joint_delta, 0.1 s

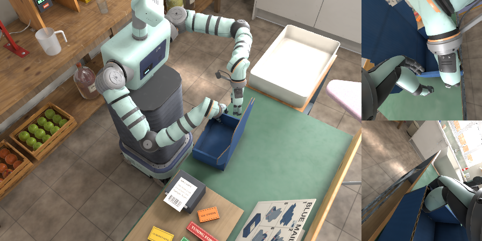R joints 59 24 -32 99 96 -101 -1, 496 5 26, 13 0 -99, -1 100 0, 3, tips 12 27 104, 18 41 105, 3 44 102. L joints 92 42 -60 92 108 -93 50, 543 27 122, -15 15 -98, -68 70 21, 44, tips 13 -11 104, 17 -68 105, 3 -67 105. Torso joints 189. Base. Camera 884 -719 1175, -38 43 -82, 80 59 -6

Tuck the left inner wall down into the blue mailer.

R506492504485458509533497t508537479i496473483m501491494 L496471514437509500402501i500499500m500500500 B500500500
